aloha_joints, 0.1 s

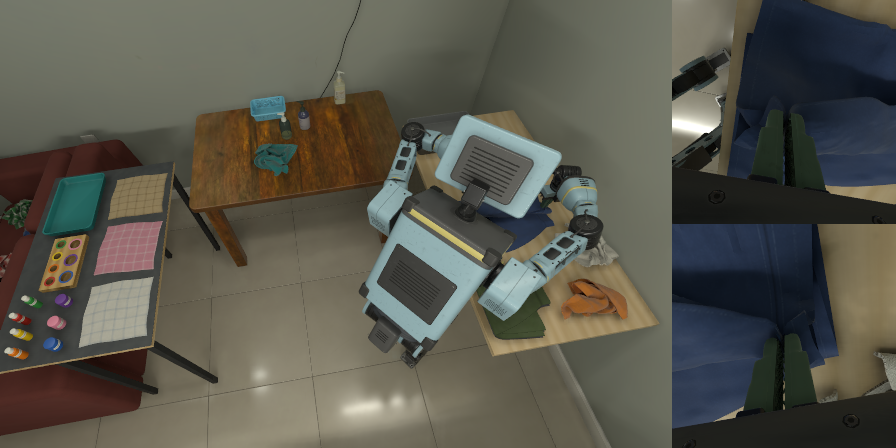R joints 130 19 -110 57 -73 81 -17, 660 -178 892, 0 0 -100, 79 -61 0, 4. L joints 132 29 -86 119 103 -94 -36, 400 80 972, 1 0 -100, 80 -60 1, 4. Torso joints 361. Base. Camera -646 -175 2207, 38 40 -83, 68 -73 -4
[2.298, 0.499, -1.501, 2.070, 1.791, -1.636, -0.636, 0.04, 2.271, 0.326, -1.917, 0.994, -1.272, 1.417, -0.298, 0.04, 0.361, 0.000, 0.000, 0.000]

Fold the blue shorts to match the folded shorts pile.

[2.298, 0.501, -1.501, 2.070, 1.791, -1.635, -0.637, 0.00, 2.255, 0.269, -1.909, 0.907, -1.268, 1.430, -0.323, 0.05, 0.361, -0.008, -0.011, 0.000]
